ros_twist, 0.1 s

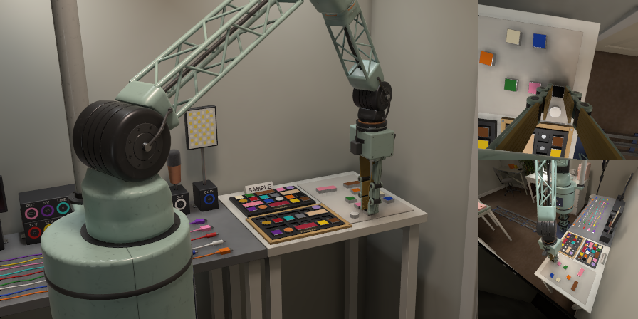R 820 356 36, 0 0 -100, -1 -100 0, 27. Base. Camera -183 -1168 795, 34 88 -32, 93 -37 -4

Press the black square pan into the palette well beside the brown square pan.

twist: {linear: {x: -0.001, y: 0.000, z: 0.009}, angular: {x: 0.00, y: 0.00, z: 0.00}}
gripper: {position: 0.018}
cmd_vel: {linear: {x: 0.000, y: 0.000}, angular: {z: 0.00}}
